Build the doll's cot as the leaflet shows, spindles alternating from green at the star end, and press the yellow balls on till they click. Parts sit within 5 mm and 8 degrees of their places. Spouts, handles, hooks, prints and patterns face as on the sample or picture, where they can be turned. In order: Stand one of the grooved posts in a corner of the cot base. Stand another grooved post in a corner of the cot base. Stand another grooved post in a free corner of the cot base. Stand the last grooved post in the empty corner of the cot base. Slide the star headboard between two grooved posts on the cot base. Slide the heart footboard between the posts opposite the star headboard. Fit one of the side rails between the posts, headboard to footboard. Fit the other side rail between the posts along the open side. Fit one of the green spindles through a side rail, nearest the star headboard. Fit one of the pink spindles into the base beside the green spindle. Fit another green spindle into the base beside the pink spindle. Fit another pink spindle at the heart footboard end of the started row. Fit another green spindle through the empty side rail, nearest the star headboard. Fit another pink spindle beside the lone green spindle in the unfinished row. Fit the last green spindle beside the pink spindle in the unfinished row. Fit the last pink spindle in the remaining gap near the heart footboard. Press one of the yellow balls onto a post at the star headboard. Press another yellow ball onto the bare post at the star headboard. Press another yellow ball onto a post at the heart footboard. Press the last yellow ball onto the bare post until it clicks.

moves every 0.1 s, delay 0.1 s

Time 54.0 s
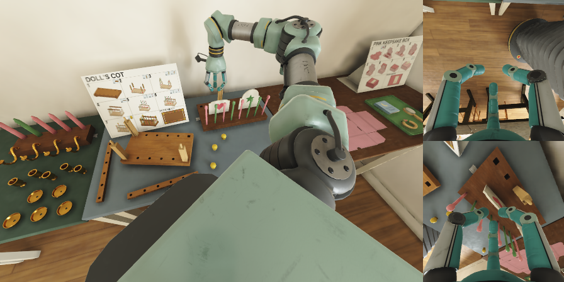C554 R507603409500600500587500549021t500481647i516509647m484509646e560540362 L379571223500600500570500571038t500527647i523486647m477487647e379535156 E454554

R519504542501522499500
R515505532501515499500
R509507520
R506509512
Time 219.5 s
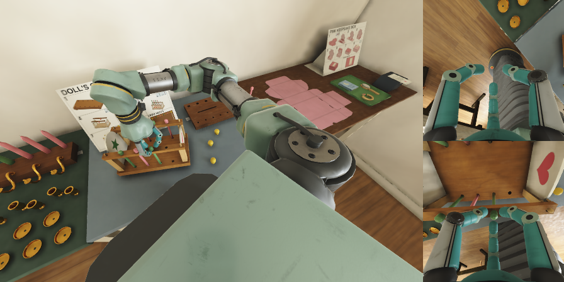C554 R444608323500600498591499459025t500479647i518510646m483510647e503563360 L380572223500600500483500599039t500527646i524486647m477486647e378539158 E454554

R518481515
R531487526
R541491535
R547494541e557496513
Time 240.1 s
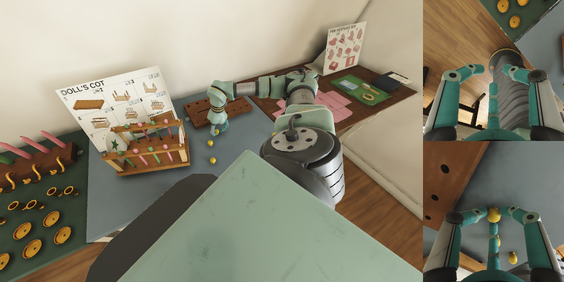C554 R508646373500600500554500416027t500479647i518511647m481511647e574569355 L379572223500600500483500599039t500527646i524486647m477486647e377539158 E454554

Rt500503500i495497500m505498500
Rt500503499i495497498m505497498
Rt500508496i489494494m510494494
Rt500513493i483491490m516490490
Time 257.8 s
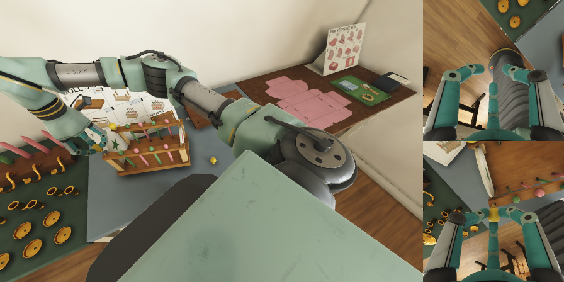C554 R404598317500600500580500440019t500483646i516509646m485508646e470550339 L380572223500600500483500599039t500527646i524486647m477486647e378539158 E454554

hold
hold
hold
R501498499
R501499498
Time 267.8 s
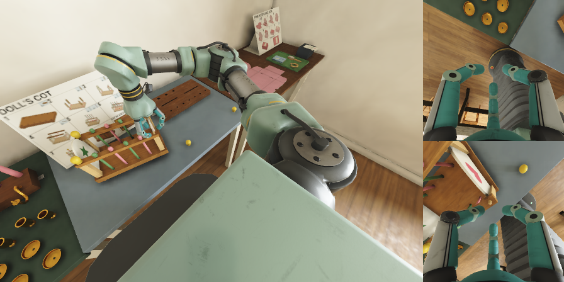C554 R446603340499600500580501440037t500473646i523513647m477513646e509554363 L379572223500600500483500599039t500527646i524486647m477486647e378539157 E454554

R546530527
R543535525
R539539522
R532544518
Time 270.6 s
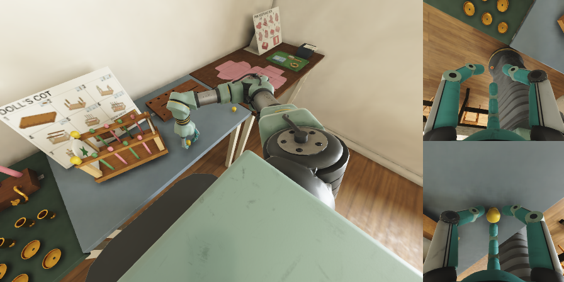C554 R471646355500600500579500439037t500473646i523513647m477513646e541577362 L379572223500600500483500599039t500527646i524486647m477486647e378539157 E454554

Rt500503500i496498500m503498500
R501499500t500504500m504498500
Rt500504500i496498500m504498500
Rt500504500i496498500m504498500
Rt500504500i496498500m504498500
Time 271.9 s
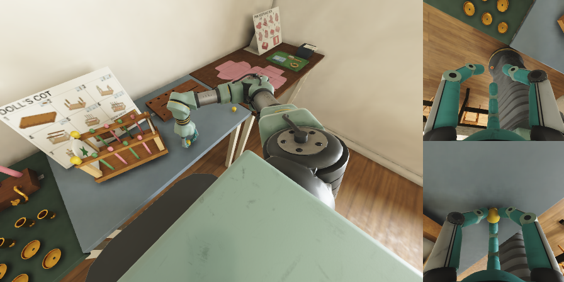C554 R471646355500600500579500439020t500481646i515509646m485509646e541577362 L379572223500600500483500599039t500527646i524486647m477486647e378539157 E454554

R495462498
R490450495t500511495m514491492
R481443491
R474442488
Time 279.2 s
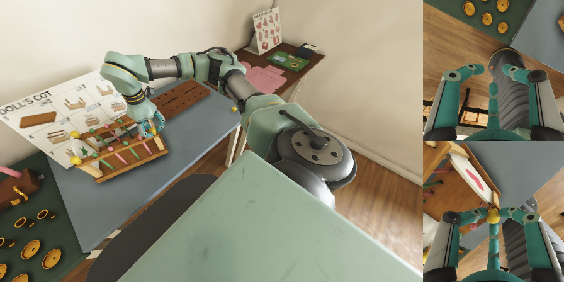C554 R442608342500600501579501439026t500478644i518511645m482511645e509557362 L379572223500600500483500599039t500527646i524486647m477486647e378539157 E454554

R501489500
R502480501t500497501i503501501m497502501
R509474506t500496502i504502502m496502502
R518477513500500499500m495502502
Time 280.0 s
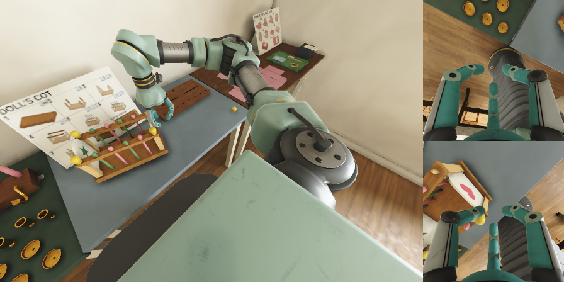C554 R453600352500600501579500439036t500473646i523513647m477513647e519551365 L380572223500600500483500599039t500527646i524486647m477486647e378539158 E454554

R549515538
R549517538
R548517538500500500500
R548517538
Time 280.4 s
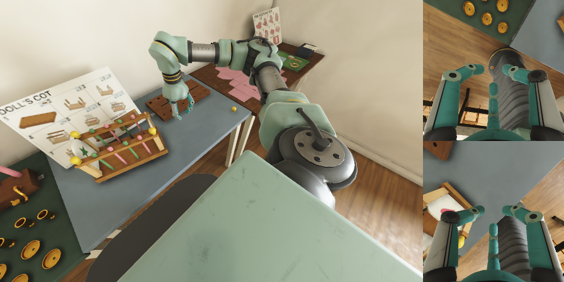C554 R470605366500600500579500439037t500473647i523513647m477513647e538552366 L379572223500600500483500599039t500527646i524486647m477486647e378539157 E454554

R548518538
R548518538
R548518538
R548517537
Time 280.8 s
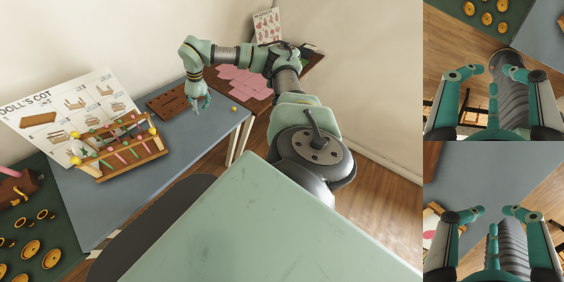C554 R487612379500600500579500439037t500473647i523513647m477513647e555554364 L379572223500600500483500599039t500527646i524486647m477486647e378539157 E454554

R548517537500500500500
R548518537
R547518538
R547518538
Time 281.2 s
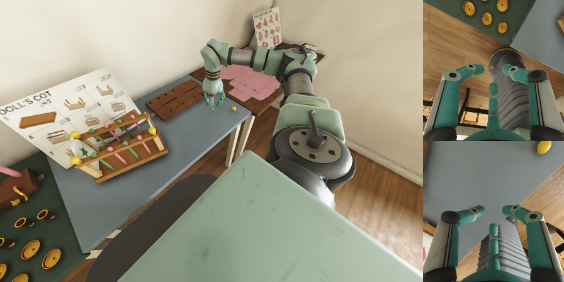C554 R505619393500600500579500439037t500473647i523513647m477513647e566556361 L379572223500600500483500599039t500527646i524486647m477486647e377539157 E454554

R547517538
R547518537
R546519536
R543520533500500499500
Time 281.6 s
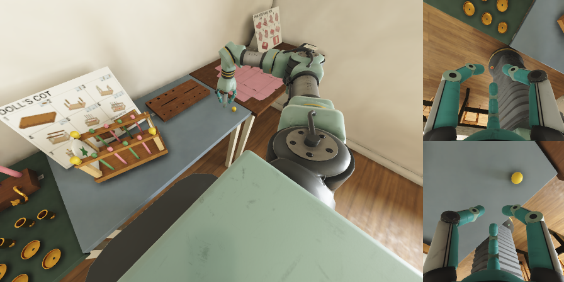C554 R521626407500600499579500439037t500473647i523513647m477513647e571557358 L379572223500600500483500599039t500527646i524486647m477486647e377539157 E454554

R536518527
R527516521
R517514513
R510513507
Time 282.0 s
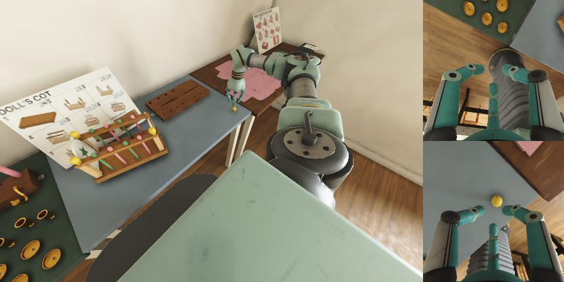C554 R534633417501600499579499439037t500473647i523513647m477513647e570560358 L379572223500600500483500599039t500527646i524486647m477486647e377539157 E454554

R504508502
hold
hold
hold
hold
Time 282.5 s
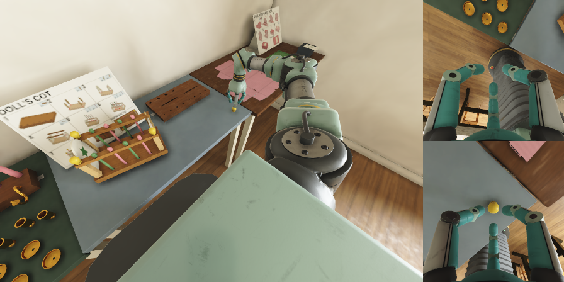C554 R536637418501600499579499439037t500473647i523513647m477513647e569561359 L379572223500600500483500599039t500527646i524486647m477486647e377539157 E454554

R500505499501500501500
R500512498
R500517498
R500517498
R501514498
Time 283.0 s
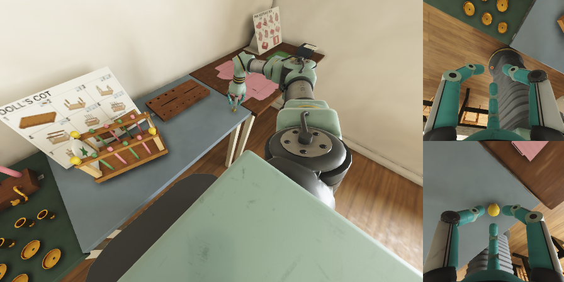C554 R536640418500600500579500439037t500473647i523513647m477513647e569563359 L379572223500600500483500599039t500527646i524486647m477486647e377539157 E454554

R501511498
hold
hold
hold
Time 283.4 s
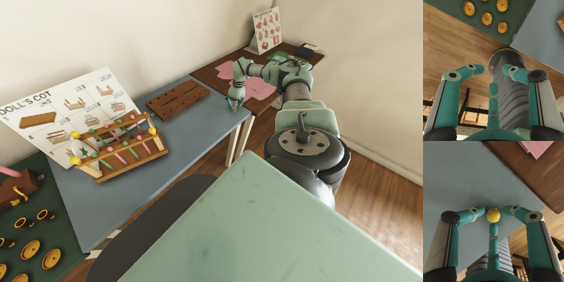C554 R536645418500600500579500439037t500473647i523513647m477513647e568565359 L379572223500600500483500599039t500527646i524486647m477486647e377539157 E454554

Rt500504500i496498500m504498500
Rt500505500
Rt500505500i496497500m505497500
Rt500505500i496497500m505497500
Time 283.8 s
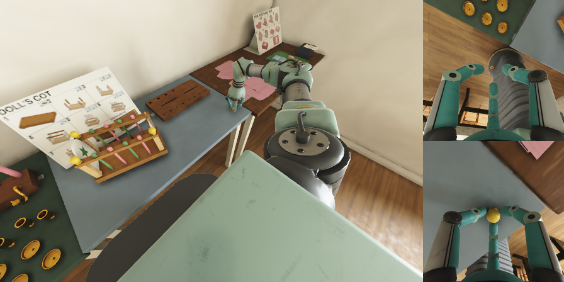C554 R536645418500600500579500439030t500477647i520512647m480511647e568565359 L379572223500600500483500599039t500527646i524486647m477486647e377539157 E454554

Rt500505500i496497500m505497500
Rt500505500i495498500m505497500
Rt500505500i495498500m505497500
R500499498t500503498i495497497m505497497
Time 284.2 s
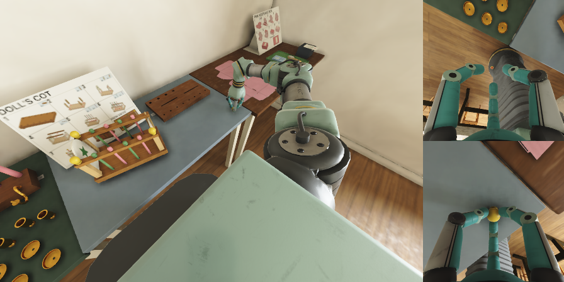C554 R536645418500600500579500439021t500481647i517510647m484509647e568565359 L379572223500600500483500599039t500527646i524486647m477486647e377539157 E454554

Rt500508496i489494494m511494494
Rt500513493i484490490m517490489
R500497499
R499491499
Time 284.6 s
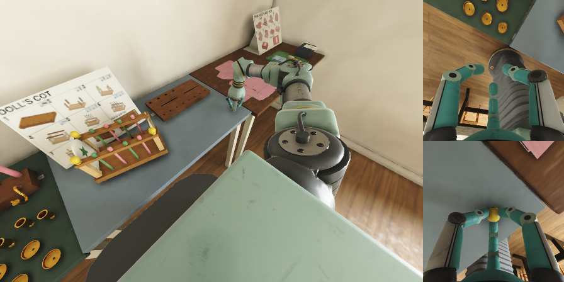C554 R536645418500600500579500439019t500482646i515509646m485508646e568565359 L379572223500600500483500599039t500527646i524486647m477486647e377539157 E454554

R495483497
R484476492
R471473486
R459472481
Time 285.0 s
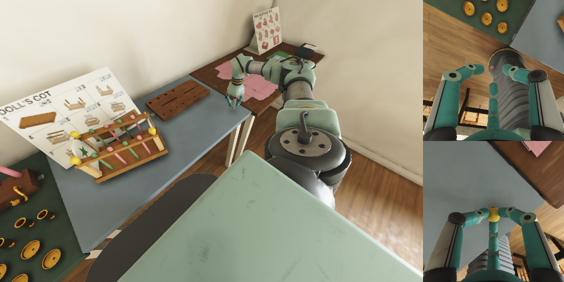C554 R532640417500600500579500439019t500482646i516508646m486508646e569563359 L379572223500600500483500599039t500527646i524486647m477486647e377539157 E454554

R452472478
R448473476
R448474476
R447476476
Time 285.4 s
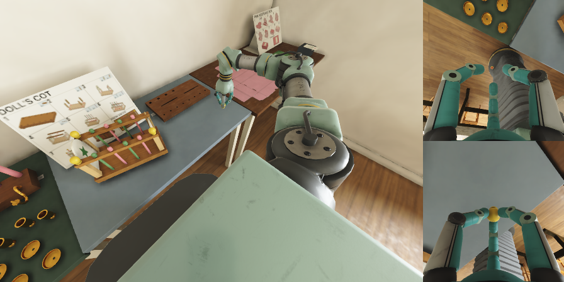C554 R515630409500600500579500439019t500482646i516508646m486508646e566560360 L379572223500600500483500599039t500527646i524486647m477486647e377539157 E454554

R448476476
R447476476
R448476476
R447476476
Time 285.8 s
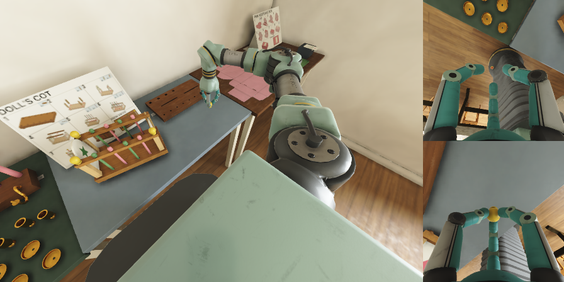C554 R496622401500600500579500439018t500482646i516508646m486508646e557558363 L379572223500600500483500599039t500527646i524486647m477486647e377539157 E454554

R448476476
R447476476
R448475477
R448476477
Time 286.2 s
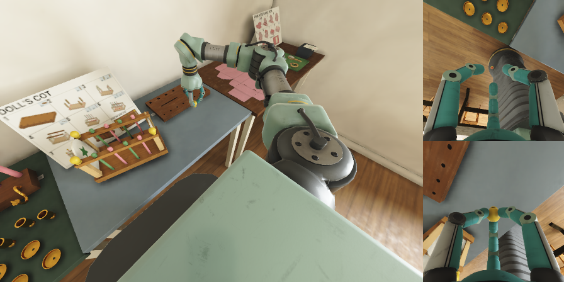C554 R477614393500600500579500439018t500482646i516508646m486508646e544556366 L379572223500600500483500599039t500527646i524486647m477486647e378539157 E454554

R448476476
R448476476
R448476476
R448477476
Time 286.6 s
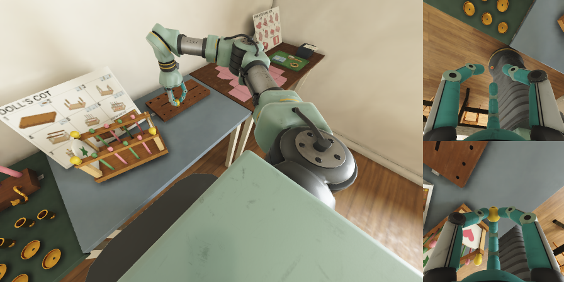C554 R458605385500600500579500439018t500482646i516508646m486508646e528551366 L379572223500600500483500599039t500527646i524486647m477486647e378539157 E454554

R448477476
R448478476
R449480477
R455485479
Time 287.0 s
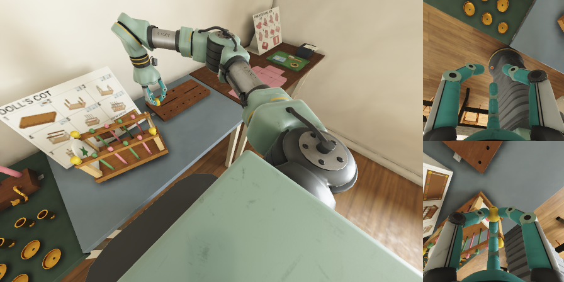C554 R438598376500600500579500439018t500482646i516508646m486508646e510546362 L379572223500600500483500599039t500527646i524486647m477486647e378539157 E454554

R464491483
R478501490
R491509495
R499510499
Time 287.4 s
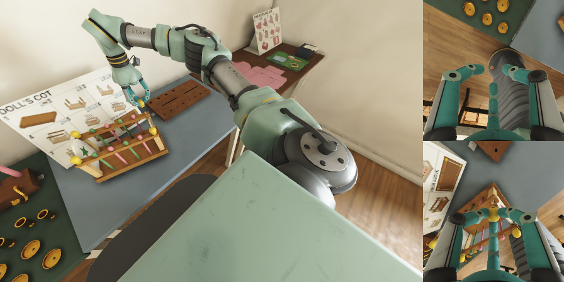C554 R426596371501600500579500439018t500482646i516508646m486508646e495543357 L380572223500600500483500598039t500527646i524486647m477486647e378539158 E454554

R502505500500500501500
hold
hold
hold
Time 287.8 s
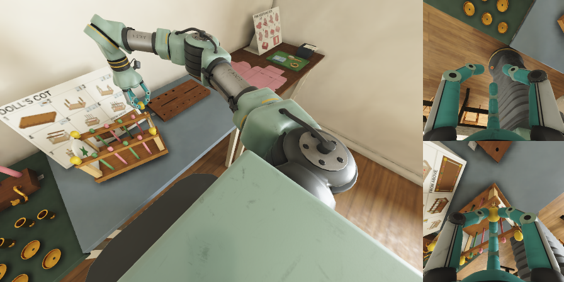C554 R425598371500600500579500439018t500482646i516508646m486508646e495545357 L380572223500600500483500599039t500527646i524486647m477486647e378539157 E454554

hold
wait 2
R503499500
hold
hold
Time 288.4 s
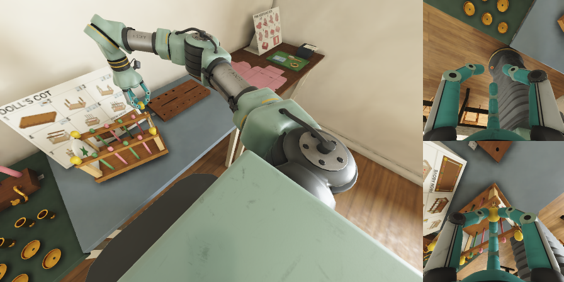C554 R426598371500600500579500439018t500482646i516508646m486508646e495545357 L380572223500600500483500598039t500527646i524486647m477486647e378539157 E454554

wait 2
Rm515492491
R502499500501500500500
R502501499
R502503499
R502505500
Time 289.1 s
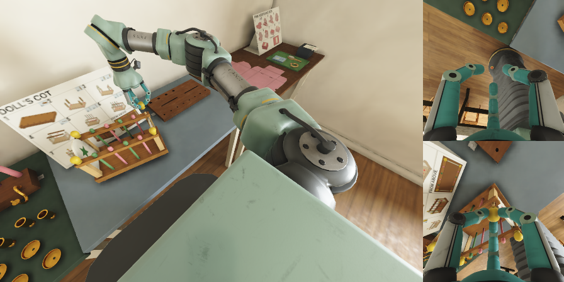C554 R426598371500600501579501439018t500483646i516508646m486508646e495545357 L380572223500600500483500599039t500527646i524486647m477486647e378539157 E454554

R501506500
R501506500
R502506499
R502505500
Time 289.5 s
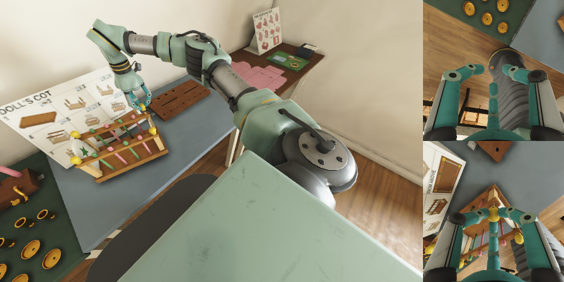C554 R426600371500600501579501439018t500483646i516508646m486508646e495547357 L380572223500600500483500599039t500527646i524486647m477486647e378539157 E454554

R502505500
R502505500
R502506500
R502506500
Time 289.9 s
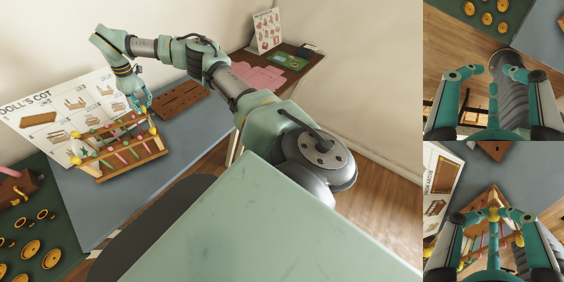C554 R426603371500600501579501439018t500483646i516508646m486508646e495548357 L380572223500600500483500599039t500527646i524486647m477486647e378539157 E454554

R501506500
R501505499
R502505499
R502505499
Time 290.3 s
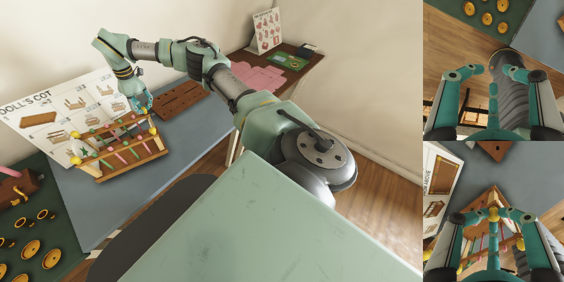C554 R426605371500600501579501439018t500483646i516508646m486508646e495550357 L380572223500600500483500599039t500527646i524486647m477486647e378539157 E454554

R502505500
R502503500
R502499500
hold
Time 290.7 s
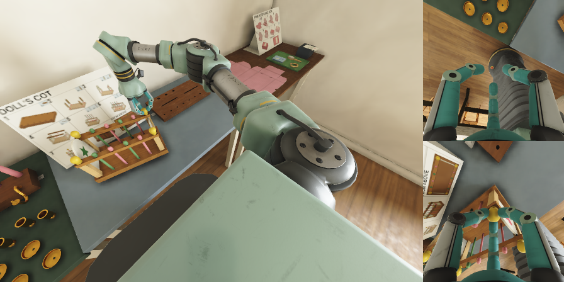C554 R426607371500600501579501439018t500483646i516508646m486508646e495551357 L379572223500600500483500599039t500527646i524486647m477486647e378539158 E454554

hold
hold
hold
hold
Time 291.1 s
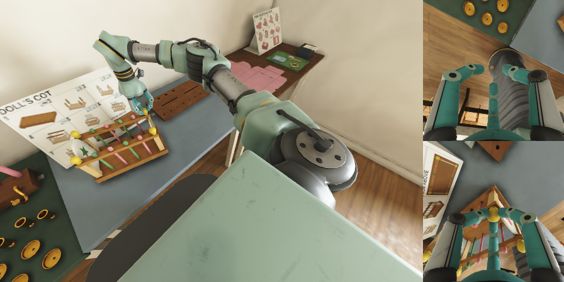C554 R426606371500600501579501439018t500483646i515508646m486508646e495551357 L379572223500600500483500599039t500527646i524486647m477486647e378539157 E454554

Rt500516491i480488487m519489488
R502501500t500527483i467481474m532481475
R502504500t500536474i459476459m541476460
R502506500t500535474i459476459m541476459
R502508500i459476459
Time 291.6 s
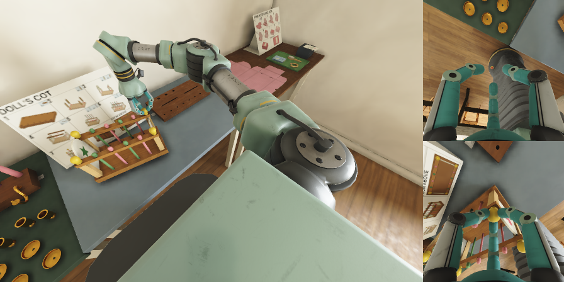C554 R426607371500600501579501439017t500484645i515508646m486508646e496551357 L380572223500600500483500599039t500527646i524486647m477486647e378539157 E454554

R502510500
R502512500
R502514500
R502516500
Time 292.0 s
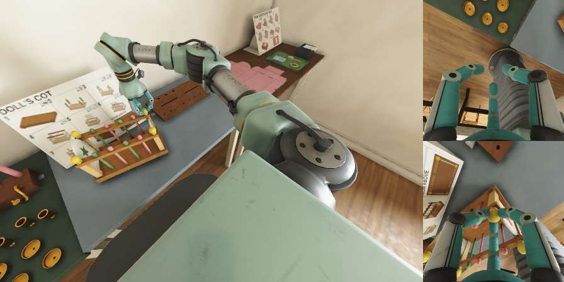C554 R425607372499600501579502439016t500484645i515509645m486508645e495551358 L379572223500600500483500599039t500527646i524486647m477486647e378539158 E454554

R502519499
R501500501500500500500
R502500500499500499500
hold
